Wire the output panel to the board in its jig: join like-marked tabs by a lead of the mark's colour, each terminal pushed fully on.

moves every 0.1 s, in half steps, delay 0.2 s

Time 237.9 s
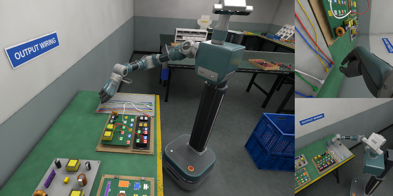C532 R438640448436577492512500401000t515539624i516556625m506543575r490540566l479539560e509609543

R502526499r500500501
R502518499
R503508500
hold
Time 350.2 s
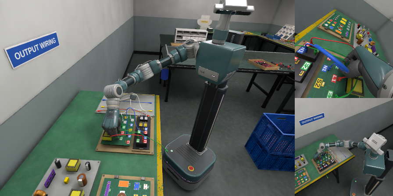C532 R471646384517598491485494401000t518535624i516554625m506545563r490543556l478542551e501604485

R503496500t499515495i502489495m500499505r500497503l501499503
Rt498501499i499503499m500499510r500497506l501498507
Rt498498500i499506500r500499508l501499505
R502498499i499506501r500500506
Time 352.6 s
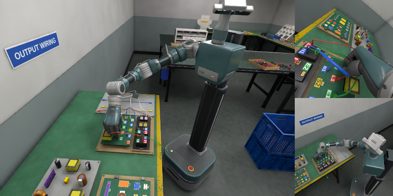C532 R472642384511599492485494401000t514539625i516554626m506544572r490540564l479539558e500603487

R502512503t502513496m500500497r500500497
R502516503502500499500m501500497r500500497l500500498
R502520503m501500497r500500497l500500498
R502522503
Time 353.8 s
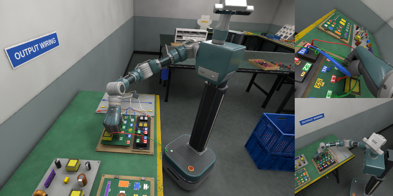C532 R472643384511599491485493401000t514538625i516553626m507545563r490541557l478541551e500603487

R504494499t501499499i499506500m500499508r500499506l501498506
R504494499t501496500i499510501m499501508r500499505l500498505
R504496502t501496499i498512500m499500506r500500507l500499503
R502498506i499511500m500499505l500500502
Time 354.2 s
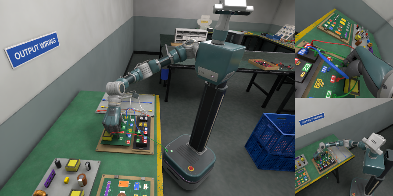C532 R472642384512599493485495401000t514535625i516554626m506544570r490540561l479539556e500603487

R501500504i500504499m500500502
Ri500499499m500500501
R503500500i500497499l500500502
hold
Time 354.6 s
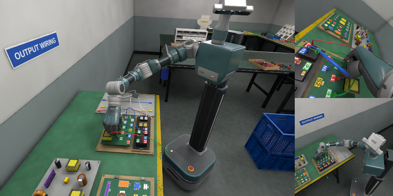C532 R471642385512599493485495401005t515533624i515562626m506544574r490540566l478539558e500603488

hold
Rl501500501
Rt500499500i500502500
R503488500t500496500i500504500
R503468500
R502442499e489472499
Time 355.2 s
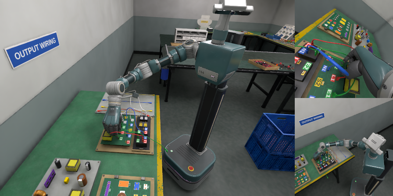C532 R472642385512599493485495401005t515532624i516561625m506544574r490540566l479539560e499603488

R502420499e485460497
R503404498
R506394495
R528398496501498504500m500500501
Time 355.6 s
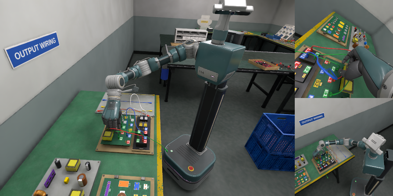C532 R472629385512599493485495401010t515529624i516564625m506544574r490540566l479539560e497596487

R562416505503496510500
R589456514504494515500
R607486518505494516500
R614508520506494518500e498504517
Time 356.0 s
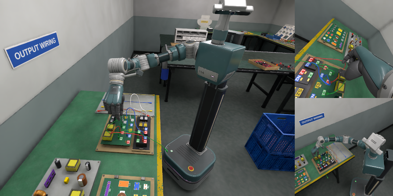C532 R480610385507600494487495401010t515529624i516565625m506543574r490540566l479539560e494590489

R616512519506492518500e499502508
R613516519505492516500
R611524516507494515500
R603542512505496514500
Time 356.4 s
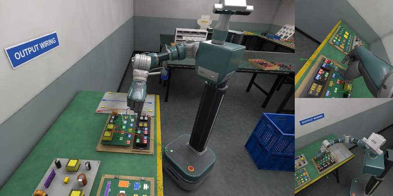C532 R503611389493600498492497400010t515529624i516565625m506543574r490540566l479539560e494591491

R589562507503496508500
R576580504502498503500
R564590501
R559596498
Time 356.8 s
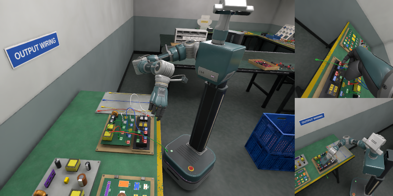C532 R522622392485599500495500400010t515529624i516565625m506543574r490540566l479539560e497598488

R558596496
R544570499e520536497
R522532498
hold
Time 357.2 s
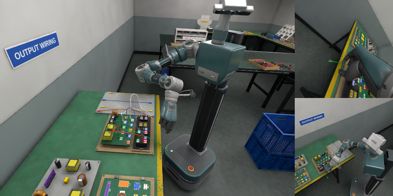C532 R534642391485599501495501400010t515529624i516565625m506543574r490540566l479539560e503609486

hold
R501498502
hold
R504506495500498503500
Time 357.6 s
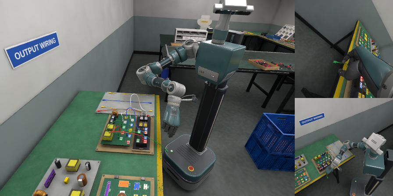C532 R535644391485599501495500400010t515529624i516565625m506543574r490540566l479539560e503609486

R505534474494498512500
R504560456489498521500
R503566458489498521500
R500558470492498516500
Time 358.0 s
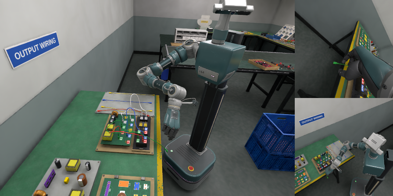C532 R535651386477597497496496400010t515529624i516565625m506543574r490540566l479539560e506612484

R496546485
R494532495
R496516498
hold
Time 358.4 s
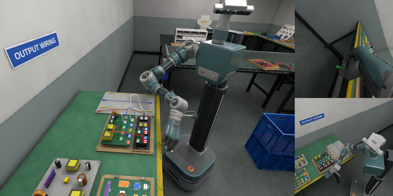C532 R534661382470595494498493400010t515529624i516565625m506543574r490540566l479539560e509617483

R503500500
hold
R500502500
R499510498501502504500e499498496
R498518497
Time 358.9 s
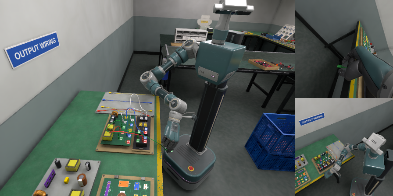C532 R533662382470595494498493400010t515529624i516565625m506543574r490540566l479539560e509617483

R499512498
hold
R503500500
hold
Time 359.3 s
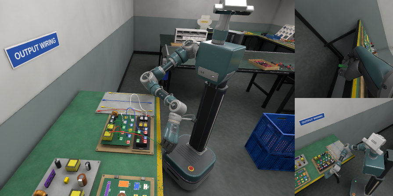C532 R533664382469595494497493400010t515529624i516565625m506543574r490540566l479539560e510617482

Rt500502500i500497500
R500502500t500504500i500496500
R497504500i500495500
Rt500503500i500495500
Rt500503500i500495500
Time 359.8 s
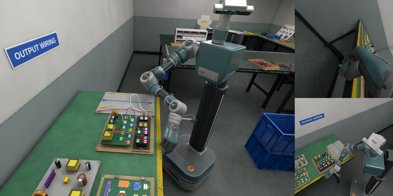C532 R532665382469595494497493400006t515532624i516562625m506543574r490540566l479539560e510617482

Rt500503500i501495500
Rt500503500i501495500
Ri500496499
Rt501506498i501493497m500500498r500500498l500500498
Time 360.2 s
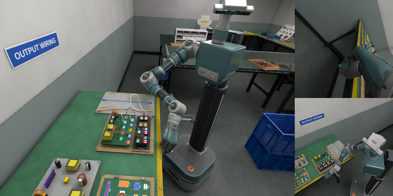C532 R532665382469595494497493400001t515534624i516557626m506543574r490540566l479539560e510617483

Rt501509497i501491496m500500497r500500497
Rm500500497l501500497
Rt501511497i502490497m500500497r500500497
R508482501501502502500t501513496i502488496m500500497r500500497l501500497
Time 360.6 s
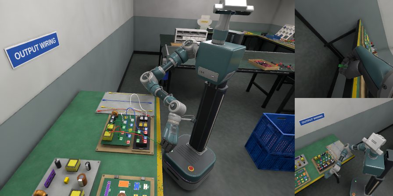C532 R532665382469595494497493400000t515534624i516555625m506544572r490540564l479539558e510617483

R521444501500504503500m500500497
R524410504499506506500i502487495m500500497r499500497l500500498
R508398517499506506500m500500497l500500498e481464485
R484400528498506504500m500500497r500501497l500500498e470456503
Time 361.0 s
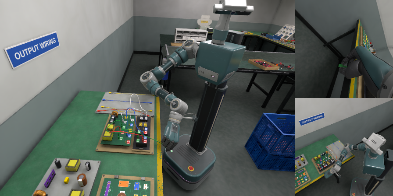C532 R534657382467594495495493400000t515535624i516555626m506544568r491540561l480539555e509615480

R461408538500506503500e464454523
R442426540500504503500t502513496m500500497r500501498l500501498e464454538
R423454537500504503500e466464557
R408480531
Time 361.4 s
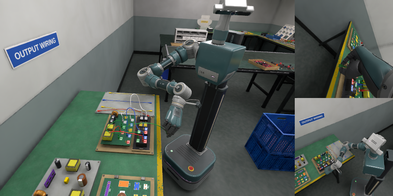C532 R529637388464593495491491401000t515535624i516555625m506544565r491541558l479539553e502606484

R400502524501502502500m500501499r499501499l500501499
R401514519501502502500
R410516514
R425512508t501513496i502487495r500502499l500501500
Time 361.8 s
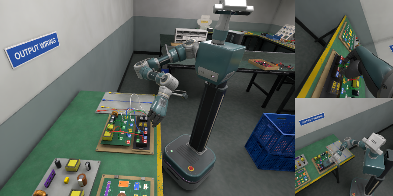C532 R509633395463593496489491401000t515535624i516555625m506545563r490541556l478541551e497602498

R447508503
R468504502
R488500501
R498498501500502503500
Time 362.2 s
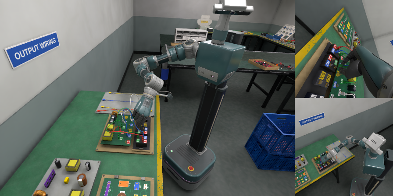C532 R494636397463593496489492401000t515535624i516555625m506545563r490543556l478542551e496600503

hold
hold
R509512498
R514522499
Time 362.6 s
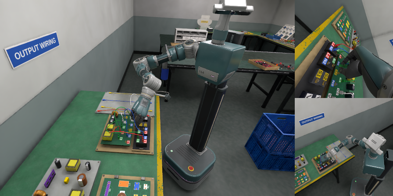C532 R493636397462592496488491401000t515535624i516555625m506545563r490543555l478542551e496600503

R514518499
R510508500500500497500
R506500501499500486500
R503498500498500474500
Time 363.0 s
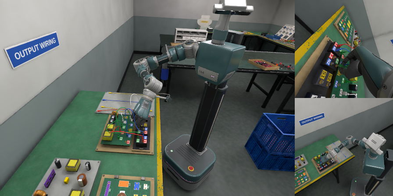C532 R495639397462593496488491401000t515535624i516555625m506545563r490543555l478542551e497602503

R503498500497500470500
R504498502498500468500
R504498502497500467500
R506498501497500467500e496492508
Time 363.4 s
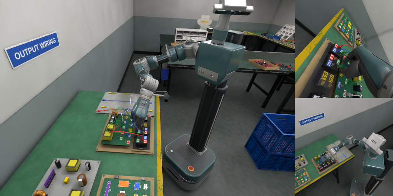C532 R495639397480598495487492401000t514535624i516555625m506545563r490543555l478542551e496601505

R506500501497500467500
R506500501500500470500
R507502499500500480500
R507502499
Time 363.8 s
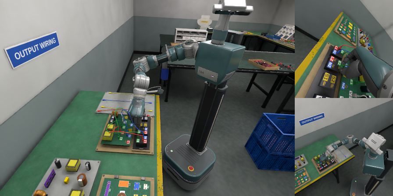C532 R496639397504600493484493401000t513536624i516556626m506545563r490543555l478542551e496600506

hold
hold
R507504499500506500500t504513496i503485494
R507506499500510500500t504515495i503484494
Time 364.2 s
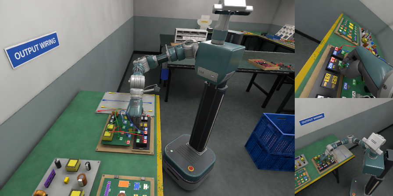C532 R496639397509599493484494401000t512536624i516556626m506545563r490543555l478542551e496601506

R508508501500508500500
R508512501
hold
hold
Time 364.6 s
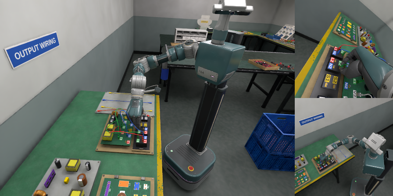C532 R496639397509599491479493403000t512536624i517556626m506545563r490543555l478542551e496601507

hold
R507508499502488499500t506522492i504476489r500500501
R506508498500476500500t506526489i505472486
R506510501501482502500
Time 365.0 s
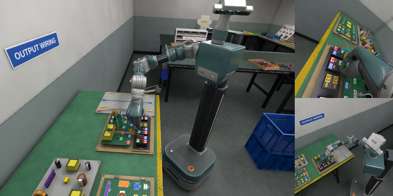C532 R496640397509599491480493402000t512536623i517556626m506545563r490543556l478542551e496601507

R507514502
R507516502t506527489r500500499
R507518502502498499500
R507520502
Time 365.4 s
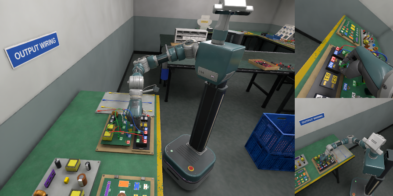C532 R496640397509599492489493401000t512536623i516555625m506545563r490543556l478542551e496601506

hold
hold
hold
R506506501t506524490i505475488m500500501r500500501
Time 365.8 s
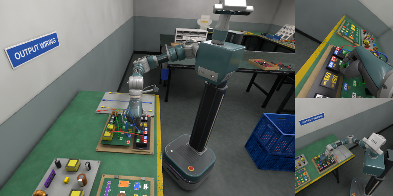C532 R496640397510599492489493401000t512537624i516555625m506545563r490543556l478542551e496601506

R504498499t505514495i503486494m500500502r500500503l501498503
R504498499t503501500i500500499m500500506r500498507l501498506
Rt502497501i499505500m500499506r500497508l501498507
Rt502497501i498505500m500499506r500498506
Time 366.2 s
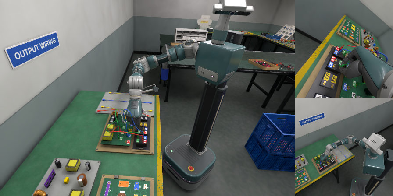C532 R496640397510599493490494401000t513535624i517556625m506545565r490542559l479540554e496601506

Rt503498500i499504500m500500505r500499503l500499503
Rt502499500i500502500m500500505r500500502
Rm500500506
Rt499501500i500499500m499500506
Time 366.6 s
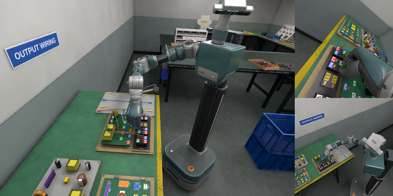C532 R496640397510599493490494401005t516533624i515561625m507544572r490540565l478539559e496601506

Rm499500505
hold
R500500500
hold
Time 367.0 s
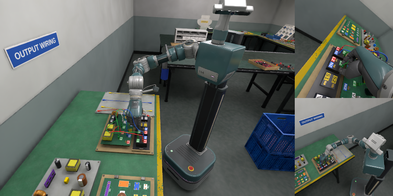C532 R496640397510599493490494401003t515533624i516560625m506544578r490540566l478539559e496601506

Rm500500499
hold
Rm501500498
R501494502502502499500
R501482504503508498500
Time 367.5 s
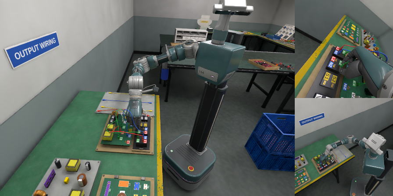C532 R496640397510599493490494401003t515533624i516560625m506544577r490540566l478539559e496601506

R501478504503508498500m500500499
hold
Rm500500499
R502500499500502500500
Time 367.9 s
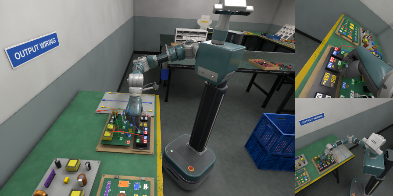C532 R496637398511599494486496401003t515533624i516560625m507544575r490540566l478539559e495600506

hold
R503498500
hold
hold
R505500496t500503500i500497500
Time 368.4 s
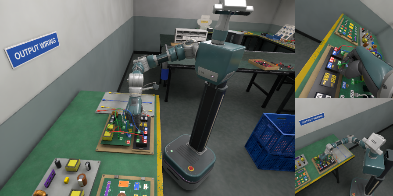C532 R496637398511599494485496401003t515533624i516560625m507544575r490540566l478539559e495600506

R505500494497500500500t500505500i500495500
Rt500505500
R504498499t500505500i500495500
Rt500501500
Rt501506498i501493498m500500499r500500499
